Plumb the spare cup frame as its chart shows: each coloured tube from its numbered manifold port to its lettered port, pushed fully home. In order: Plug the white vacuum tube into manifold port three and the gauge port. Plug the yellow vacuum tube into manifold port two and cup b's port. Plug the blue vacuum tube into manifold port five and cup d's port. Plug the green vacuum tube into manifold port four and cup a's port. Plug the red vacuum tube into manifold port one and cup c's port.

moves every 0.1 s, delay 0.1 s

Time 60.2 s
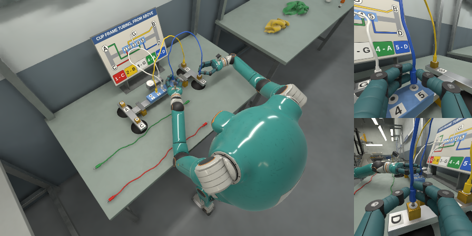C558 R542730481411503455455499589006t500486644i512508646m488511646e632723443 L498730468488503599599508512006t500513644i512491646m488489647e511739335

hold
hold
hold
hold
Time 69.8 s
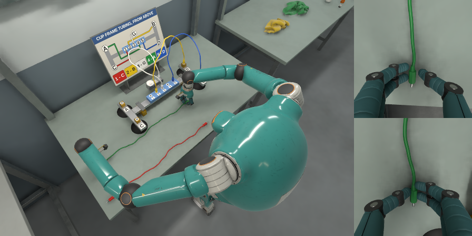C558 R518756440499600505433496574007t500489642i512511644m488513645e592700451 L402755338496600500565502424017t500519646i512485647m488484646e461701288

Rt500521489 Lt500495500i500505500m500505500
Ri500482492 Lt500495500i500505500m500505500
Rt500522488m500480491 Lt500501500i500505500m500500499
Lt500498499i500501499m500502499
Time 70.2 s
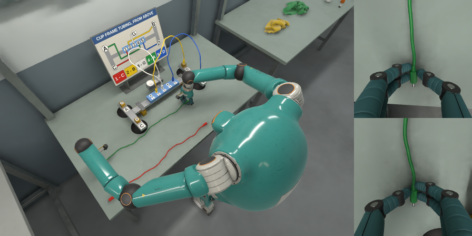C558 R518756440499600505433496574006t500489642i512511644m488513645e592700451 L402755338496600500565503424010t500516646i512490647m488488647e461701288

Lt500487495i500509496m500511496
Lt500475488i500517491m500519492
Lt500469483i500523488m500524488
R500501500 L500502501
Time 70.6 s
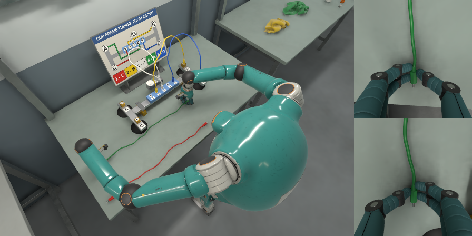C558 R518756440499600505433496574006t500489642i512511644m488513645e592700451 L402756338495600501565503424006t500514645i512491646m488489646e461701288

R500497500 L500499500
R500492500 L499493500
R499484500 L499484500
R500478500499500501500 L501478501501499499500
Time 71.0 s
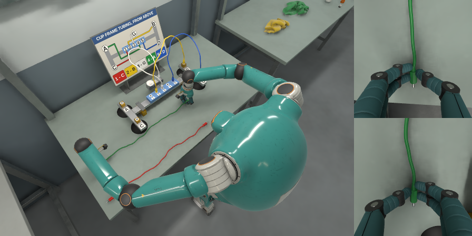C558 R518754440499600505433496574006t500489642i512511645m488513645e592700451 L402753338495600501565504424006t500513645i512491646m488489646e461701287

R503476501495503505500 L503477501504496497500
R507477504491507510500e526496511 L505476502508492495500
R510478505489509513500 L509477503510491494500
R512478505490509514500 L511477504511491494500
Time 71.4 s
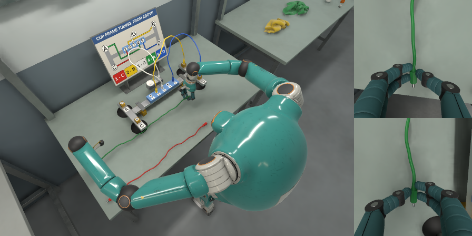C558 R519744440489599497439496579006t500489642i512511645m488513645e598697455 L404743339500600509571507430006t500513645i512491646m488489646e460698286

R514479505491509514500 L513478505511492495500
R515479506491509514500 L514479506511492495500
R516480507492509515500 L517480507511493495500
R518481507493509515500 L519480508512494495500
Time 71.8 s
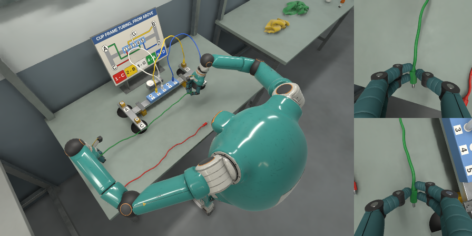C558 R525734442467593486451496587006t500489642i512511645m488513645e615698458 L410733342505596526580512441006t500513645i512491646m488489646e461698281

R519481508494509515500 L521481510512496495500
R520482508496509516500 L524482512513497495500t500483489i500515492m500516492
R520483507497510517500 L527483513513498495500t500484491
R518485506498510515500 L528485513513500495500t500507506i500498504m500497504
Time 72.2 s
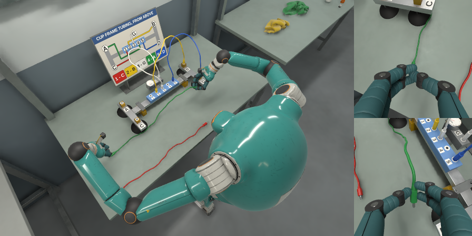C558 R533725446444581486465492593006t500489642i512511645m488513645e635700456 L419725347509589544584517449000t500501640i512500643m488499643e465702275

R511491504500506509500 L518492509508501496500t500506506i500496504m500497504
R503498501500501503500 Lt500503504
Lt500497499i500504498m500504498
Li500504498m500505498
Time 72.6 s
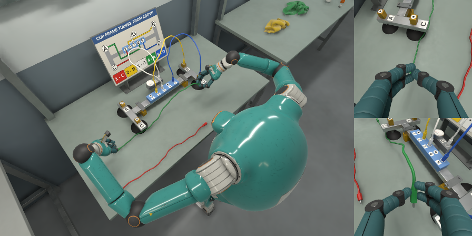C558 R536722447434574489473490596006t500489642i512511645m488513645e647701453 L426722350513584552585518450000t500505645i512496646m488496647e467706273

Lt500500499i500502499m500502499
Lm500502500
R500500500 L500500500t500499500
Lm500502499
L500500500499501500500t500499500i500501500m500501499
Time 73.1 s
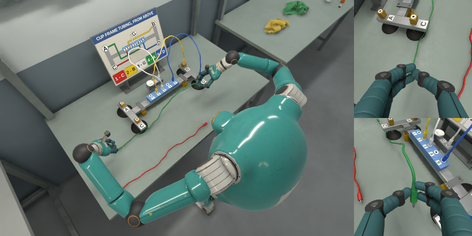C558 R536722447434574489473490596006t500489642i512511645m488513645e647701453 L426722350513584552585518450000t500505644i512497646m488497647e467706274

L500501501496503501500t500504501i500495501m500496500
L499504503492506502500t500512501i500488500m500488500e491485504
L498509505489509503500t500515501i500484500m500484500e488479507
L496516507488511504500i500487500
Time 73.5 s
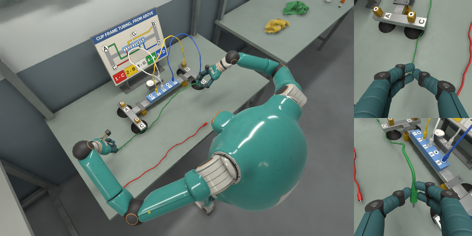C558 R536722447434574489473490596006t500489642i512511645m488513645e647701453 L426722351514588546582516445000t500509645i512493646m488493646e465703275

L492525509488512503500
L489534511487512502500t500503500
L487534510488512503500
L487529507489512504500
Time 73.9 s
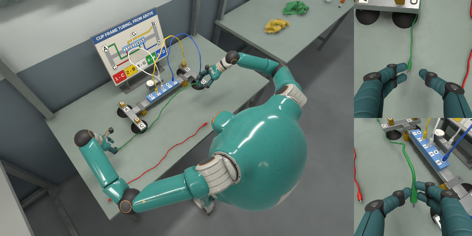C558 R536722447434574489473490596006t500489642i512511645m488513645e647701453 L422733354517595526570507429023t500520646i512481646m488481646e461699285

L491523504492510503500
L495516502495507502500
L497508501
hold
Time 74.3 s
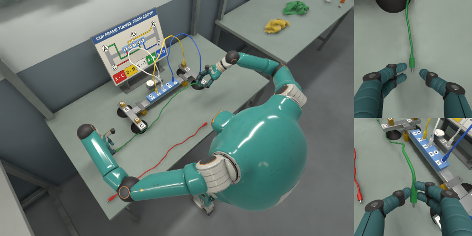C558 R536722447434574489473490596006t500489642i512511645m488513645e647701453 L418743356516598511559500419024t500521646i512480646m488480646e459699294

hold
hold
hold
hold
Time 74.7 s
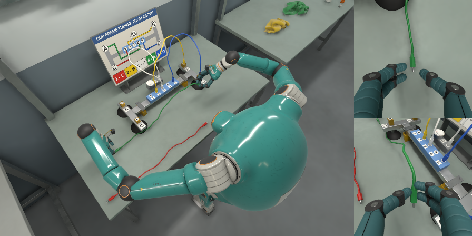C558 R536722447434574489473490596006t500489642i512511645m488513645e647701453 L418744356516598511558500419024t500521646i512480646m488480646e459699294

hold
L505507504497498505500
L510513508495495509500
L513515509495494511500
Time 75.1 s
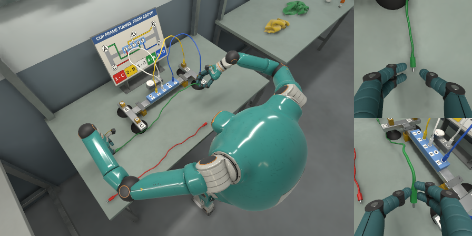C558 R536722447434574489473490596006t500489642i512510645m488513645e647701453 L419745357513599510559500419024t500521646i512480646m488480646e459699294

L511514509495495511500
L507516505495496508500
L502516502497497504500
L501515500499498502500
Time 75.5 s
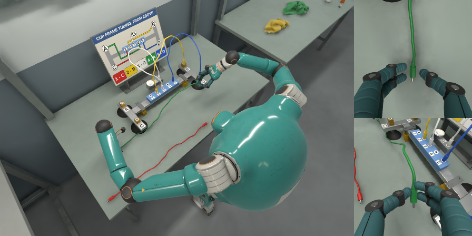C558 R536722447434574489473490596006t500489642i512510645m488513645e647701453 L423751360497600502565504424024t500521646i512480646m488480646e461704294

Ri500482491 L500513499
L500508500
L500506500
hold
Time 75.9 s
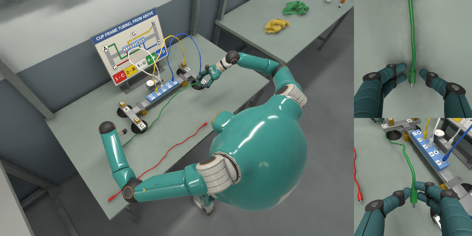C558 R537722447434574489473490596005t500489642i512510644m488514645e647700453 L423755360495600501566504425024t500521645i512480646m488480646e462705294

Lt500500501
hold
hold
L499504500
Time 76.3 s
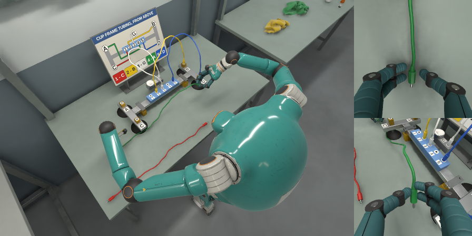C558 R537722447434574489473490596005t500489642i512510644m488514645e647701453 L423755360496600501566503425023t500521645i512480646m488480646e462705294

L499504501t500497501i500504500m500504500
L499503501t500496500i500505500
Lt500495500m500504500
Lt500495500i500505500m500504500
Lt500495500i500505500m500504500
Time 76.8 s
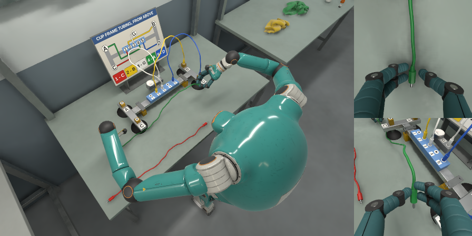C558 R536722447434574489473490596005t500489642i512510644m488514645e647701453 L423755360496600501566503425018t500519645i512484647m488484646e462705294

Lt500495500i500505500m500504500
Lt500495500i500505500m500505500
Lt500501500i500505500m500499500
Lt500495498i500504498m500504498
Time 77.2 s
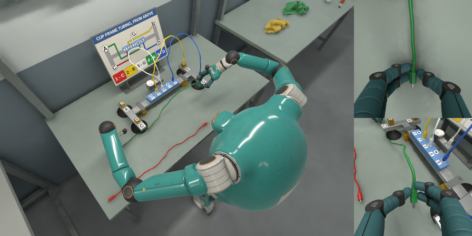C558 R536722447434574489473490596005t500489642i512510644m488514645e647701453 L423755360495600501566504425010t500515646i512489647m488487647e462705294

Lt500482492i500513494m500514494
Lt500472485i500520489m500522490
Lt500470483i500522488m500523489
Rt500514493i500487495m500485494
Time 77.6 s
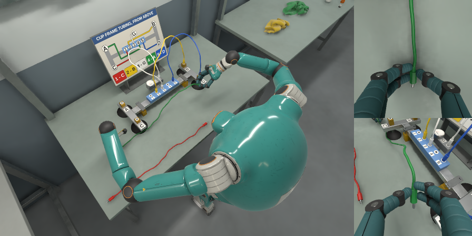C558 R536722447434574489473490596000t500497639i512504642m488507643e647701453 L423755360495600501566504425006t500513645i512491646m488488646e462705294

Rt500512494 L500499500
R500501500t500489508i500507505m500507505 L500495499
Rt500492507i500503504m500504504 L501495498
Rm500502503 L501497499
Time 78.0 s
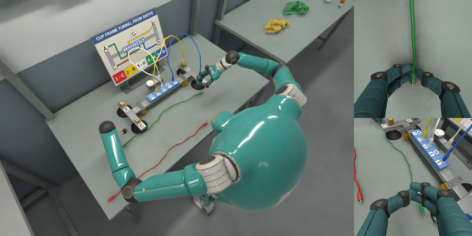C558 R536722447434574489473490596000t500498640i512503643m488504643e647701453 L423755360495600501566504425006t500512644i512491646m488488646e462705294

Rt500500502i500498501m500498501
R500500500t500504498i500497499m500497499 L500500500
Rt500516491i500488494m500488494
Rt500525484i500480489m500481489
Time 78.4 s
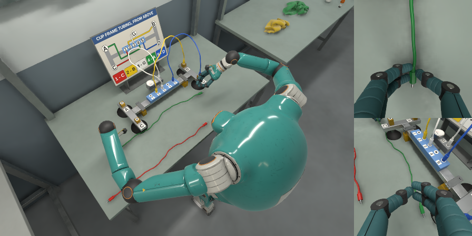C558 R536722447434574489473490596000t500493645i512505646m488505646e647701453 L423754360495600501566504425006t500512644i512491646m488488646e462705293

R500500500500499499500t500524485i500481489m500481490 L500500498
R499501500501498496500t500511493i500492495m500493495 L502499492
R498502500503496492500t500491501i500509501m500509501 L503497485
R497504499504495489500t500480503i500519502m500518502 L504497477
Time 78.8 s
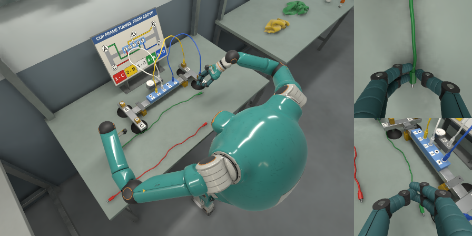C558 R536722447436576488471490595000t500499642i512502644m488502644e646700454 L423754358495600501566504425006t500512644i512491646m488488646e462705292

R495506499504494487500t500480503m500517503 L505498470
R493510499504493486500t500486503 L507498463
R490515498504493486500t500495501 L508497459
R487522498503494486500 L509497458
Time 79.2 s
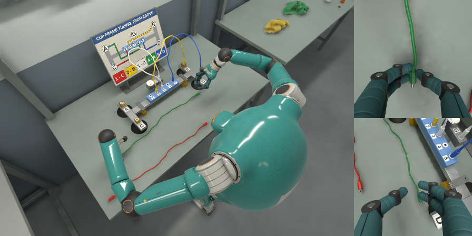C558 R535725447452587488461491591022t500480645i512519646m488519646e635696458 L426752346495600501566504425006t500512644i512491646m488488646e464703279

R484527498503494486500i500500501m500500499 L508497459
R482531498502494486500t500501500i500499500m500499500 L507496462
R482531499502495487500i500499500 L507496466
R487524499502496490500 L506496474
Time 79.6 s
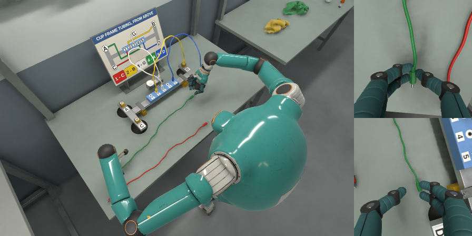C558 R528736446473596488451496587024t500478645i512520647m488520646e618697458 L429751328495600502566505425006t500512644i512491646m488488646e469698262

R493515499502497493500 L503497482
R497507500 L502498491
hold
Rm500501500 L500500500
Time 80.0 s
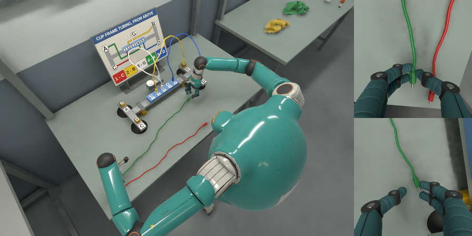C558 R525744446484598490447500585023t500479645i512520647m488519647e609698457 L431750319495600502566504425006t500512644i512491646m488488646e473695254

hold
hold
R497505499502495498500
R494509498505490495500
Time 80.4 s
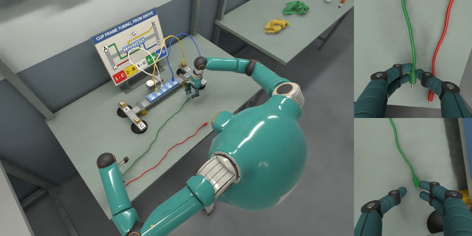C558 R525744446484598490447500585023t500479645i512520647m488520647e609698457 L431750319495600501566504425006t500512644i512491646m488488646e473695254

R492511498506488494500
R492510498506488495500
R493510499507488495500
R494511499506488495500
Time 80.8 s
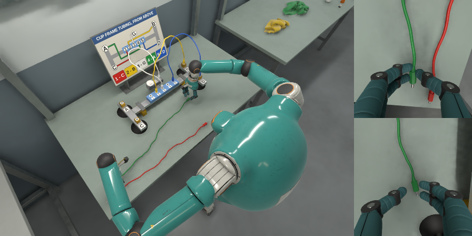C558 R522748445492600496433498575024t500479645i512520647m488520647e601697455 L431750319495600501566504425006t500512644i512491646m488488646e473695254

R496513499505490496500
R499515500504493497500
R500515500
R500513500
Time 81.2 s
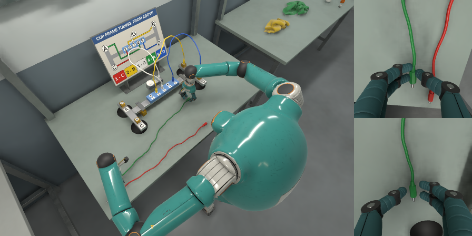C558 R521754445499600503423497564024t500479645i512520647m488520647e596698454 L431750319495600501566504425006t500512644i512491646m488488646e473695254

R500508500500500500500
hold
Rt500499501
hold
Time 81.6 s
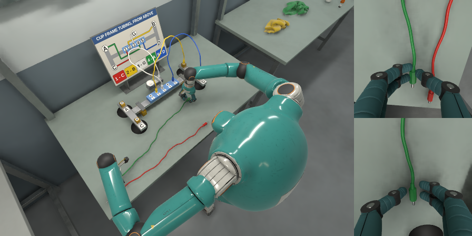C558 R520756445499600504422497563023t500480645i512520647m488520647e596699453 L431750319495600501566504425006t500512644i512491646m488488646e473695254

hold
R500505499
R500504499t500502501i500496500m500495500
Rt500504501i500495500
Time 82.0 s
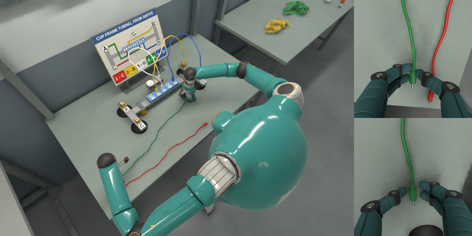C558 R520756445499600504422497563023t500480645i512520647m488520647e596699453 L431750319495600501566504425006t500512644i512491646m488488646e473695254

R499504499i500495500m500495500
Rt500505500i500495500m500494500
Rt500505500i500495500m500495500
Rt500505500i500495500m500494500
